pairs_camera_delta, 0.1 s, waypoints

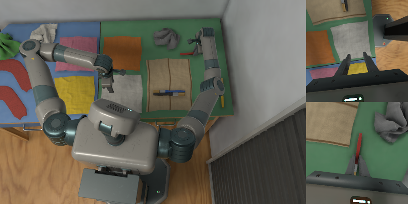R 272 -320 1730, -10 22 97, -7 -97 22, 14. L -227 -87 1458, 0 34 94, 0 94 -34, 50. Base. Camera 2357, 1 -34 -94

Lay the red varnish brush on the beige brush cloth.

R: position x=-1 y=-4 z=-19 rotation rx=-0.2 ry=-0.1 rz=+0.2 grip=-3 | L: position x=+0 y=+0 z=+0 rotation rx=+0.1 ry=-0.2 rz=-0.4 | base forward=-1 left=+1 turn_left=+0.0
